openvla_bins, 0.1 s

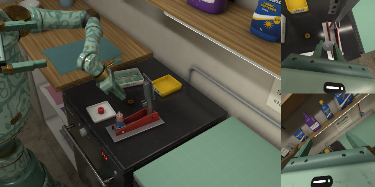R -249 -119 721, 92 -18 36, 33 84 -44, 110. L -81 2 1278, 57 58 58, 13 63 -76, 33. Base. Camera 973, 1 -78 -63

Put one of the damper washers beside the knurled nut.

128 128 128 128 128 128 255 130 125 146 128 123 123 0 128 128 128
